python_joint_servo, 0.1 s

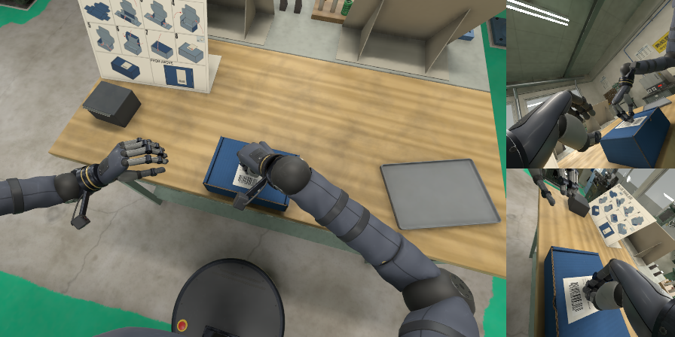R joints 46 28 -67 107 41 -61 19, 481 19 938, 4 5 -100, 62 78 6, 0, tips 13 44 123, 22 50 125, 4 51 125, -13 50 121, -28 52 109. L joints 30 78 -81 106 41 54 19, 412 228 1001, 47 -75 -46, -34 33 -88, 30, tips 15 -24 125, 21 -70 125, 4 -70 125, -13 -70 122, -27 -72 109. Torso joints 789. Base. Camera 254 -60 1527, 37 11 -92, 28 -96 -1
right.servo_j([0.802, 0.480, -1.169, 1.868, 0.708, -1.061, 0.326])
right.gripper.move(0.000)
right.move_thumb(0.013, 0.044, 0.123)
right.move_index(0.022, 0.050, 0.125)
right.move_middle(0.004, 0.051, 0.125)
right.move_ring(-0.013, 0.050, 0.121)
right.move_little(-0.028, 0.052, 0.109)
left.servo_j([0.521, 1.364, -1.410, 1.850, 0.713, 0.940, 0.335])
left.gripper.move(0.030)
left.move_thumb(0.015, -0.024, 0.125)
left.move_index(0.021, -0.070, 0.125)
left.move_middle(0.004, -0.070, 0.125)
left.move_ring(-0.013, -0.070, 0.122)
left.move_little(-0.027, -0.072, 0.109)
torso.move(0.789)
base.move(0.000, 0.000, 0.000)

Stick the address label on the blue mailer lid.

right.servo_j([0.739, 0.470, -1.169, 1.944, 0.561, -1.144, 0.486])
right.move_thumb(0.017, 0.053, 0.120)
right.move_index(0.021, 0.045, 0.123)
right.move_middle(0.004, 0.048, 0.124)
right.move_ring(-0.013, 0.051, 0.121)
right.move_little(-0.028, 0.053, 0.109)
left.servo_j([0.521, 1.362, -1.410, 1.848, 0.713, 0.940, 0.335])
left.move_little(-0.027, -0.073, 0.109)
